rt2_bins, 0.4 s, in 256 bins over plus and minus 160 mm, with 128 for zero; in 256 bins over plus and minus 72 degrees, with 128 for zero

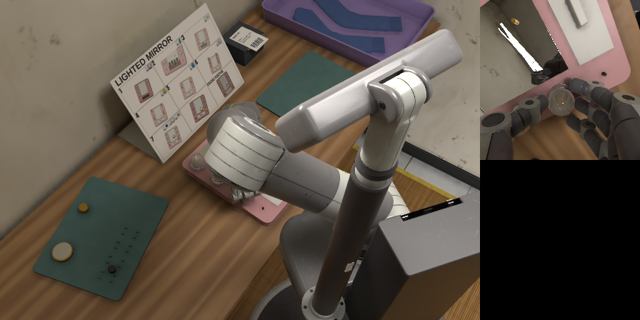R 380 192 67, 0 1 -100, -100 -3 0, 35, tips 0 -28 176, 30 22 177, 0 30 178, -30 21 177. Base. Camera -357 430 1270, 55 -18 -81, -31 -95 0

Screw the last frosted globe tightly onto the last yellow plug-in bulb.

0 128 128 129 128 128 126 191 128 119 130 128 130 128 128 139 130 128 130 128 128 128 128
